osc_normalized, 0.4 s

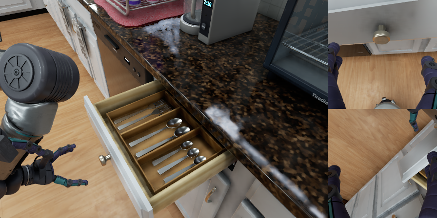R 272 49 253, 0 0 -100, 0 100 0, 83, tips 0 -50 96, 8 49 97, -8 49 97. L 246 171 77, 50 66 -56, 66 -71 -24, 82, tips 0 47 97, 8 -47 97, -8 -47 97. Camera 500 -42 527, -15 69 -71, 98 22 0

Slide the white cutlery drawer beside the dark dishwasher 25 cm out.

[0.000, 0.000, 0.000, 0.000, 0.000, 0.000, -1.00, 0.000, 0.000, 0.000, 0.000, 0.000, 0.000, 0.000, 0.000, 0.000, -0.035, -0.049, 0.053, -0.023, 0.016, 0.001, -1.00, 0.000, 0.008, 0.002, 0.000, 0.000, 0.000, 0.000, 0.000, 0.000]
